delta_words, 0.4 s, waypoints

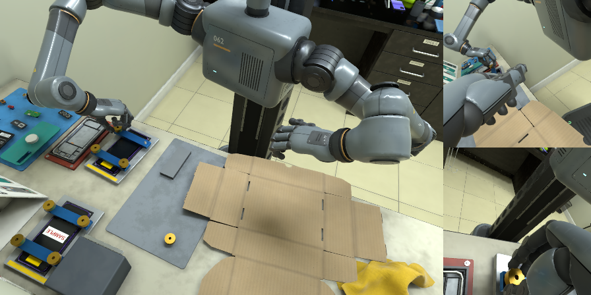R -293 646 604, 1 100 0, 81 -1 58, 18, tips 16 29 123, 25 63 124, 6 64 124, -13 42 57. L 211 513 412, 2 97 23, 88 9 -47, 0, tips 67 -95 79, 27 -81 105, 6 -85 111, -16 -79 106. Camera 1516, 4 77 64, 100 -5 0

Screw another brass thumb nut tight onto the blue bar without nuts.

R away 2 tipaway 1 cw 53 close 14t503517495i499493498m500492497r500499500 L right 0 tipaway 0t499500500i500500500m500500499r500501500
